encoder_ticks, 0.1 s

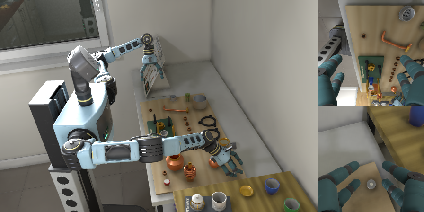R joints 95 0 -125 58 -116 48 -4, 694 -26 58, 69 -7 -72, -10 -100 0, 38, tips 19 -28 131, 19 27 131, -19 28 131, -19 -28 131. L joints 89 119 -73 102 -65 105 2, 253 530 221, 8 -33 -94, 97 24 0, 99, tips 19 58 131, 19 -58 132, -19 -58 131, -19 58 131. Torso joints 648. Base. Camera 521 -1026 1110, -13 81 -57, 99 10 -8
3125,2044,622,2704,730,2598,2005,38,19,-28,131,19,27,131,-19,28,131,-19,-28,131,3057,3404,1218,3204,1304,3245,2074,99,19,58,131,19,-58,132,-19,-58,131,-19,58,131,648,0,0,2048

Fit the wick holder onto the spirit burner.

3106,2036,614,2689,713,2586,2020,35,19,-27,131,19,25,131,-19,26,131,-19,-26,131,3057,3404,1218,3204,1304,3245,2074,99,19,58,131,19,-58,131,-19,-59,131,-19,59,131,648,0,0,2048
